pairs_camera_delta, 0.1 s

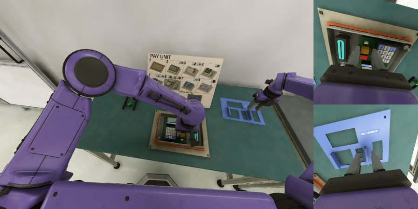R 574 20 694, 0 59 81, 98 16 -11, 33. L 133 149 597, 0 59 81, -99 -11 8, 36. Base. Camera 634, 0 -59 -81

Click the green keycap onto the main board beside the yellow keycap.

R: position x=+0 y=+0 z=+0 rotation rx=+0.1 ry=+0.1 rz=+0.0 | L: position x=-39 y=-38 z=-7 rotation rx=+0.0 ry=-3.0 rz=-4.1 | base forward=+0 left=+0 turn_left=+0.0
